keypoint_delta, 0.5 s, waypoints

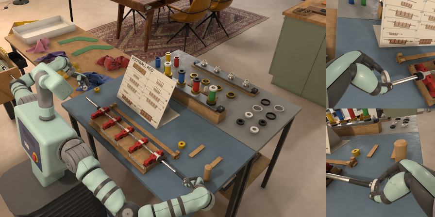R 112 1045 740, -62 60 50, 72 17 67, 15, tips 12 19 104, 13 56 105, 5 38 53. L -488 974 1387, 35 58 -74, -67 -40 -63, 15, tips 14 -19 104, 13 -56 105, 5 -38 53. Base. Camera 1089, 0 64 77, 100 0 0

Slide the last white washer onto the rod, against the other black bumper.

R500502500510502511488497490t502511498i502490497m500500500 L482570511511501506491490487t501489497i502511497m500500500 B500500500
